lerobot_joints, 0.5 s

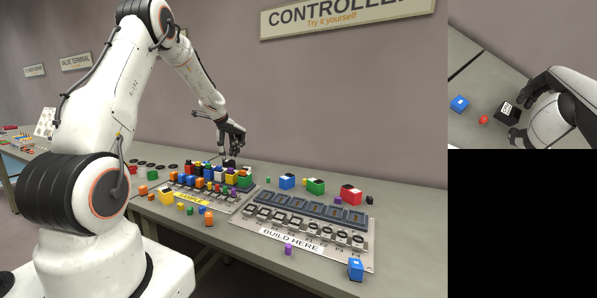R joints -14 33 89 -33 28 32, 772 156 835, -1 1 -100, 100 -8 -1, 54, tips 22 29 176, 34 104 178, 9 104 177, -14 57 93, -31 55 84. Torso joints 421. Base. Camera -85 -353 1150, 82 51 -28, 52 -85 -4
{"j1.pos": -13.8, "j2.pos": 33.5, "j3.pos": 89.0, "j4.pos": -33.3, "j5.pos": 28.2, "j6.pos": 32.1, "grip.pos": 39, "thumb_x.pos": 21.7, "thumb_y.pos": 29.0, "thumb_z.pos": 176.1, "index_x.pos": 33.6, "index_y.pos": 104.1, "index_z.pos": 178.3, "middle_x.pos": 8.9, "middle_y.pos": 104.0, "middle_z.pos": 177.4, "ring_x.pos": -14.0, "ring_y.pos": 56.9, "ring_z.pos": 93.5, "little_x.pos": -30.6, "little_y.pos": 54.9, "little_z.pos": 84.3, "t1.pos": 421.5, "forward.pos": 0.0, "left.pos": 0.0, "turn_left.pos": 0.0}

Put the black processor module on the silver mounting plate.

{"j1.pos": -14.4, "j2.pos": 36.8, "j3.pos": 84.6, "j4.pos": -33.8, "j5.pos": 29.0, "j6.pos": 32.0, "grip.pos": 40, "thumb_x.pos": 21.8, "thumb_y.pos": 28.7, "thumb_z.pos": 176.2, "index_x.pos": 34.1, "index_y.pos": 103.9, "index_z.pos": 177.6, "middle_x.pos": 8.9, "middle_y.pos": 104.2, "middle_z.pos": 177.5, "ring_x.pos": -14.1, "ring_y.pos": 57.0, "ring_z.pos": 93.6, "little_x.pos": -30.3, "little_y.pos": 54.9, "little_z.pos": 84.3, "t1.pos": 421.5, "forward.pos": -0.1, "left.pos": 0.1, "turn_left.pos": 0.0}
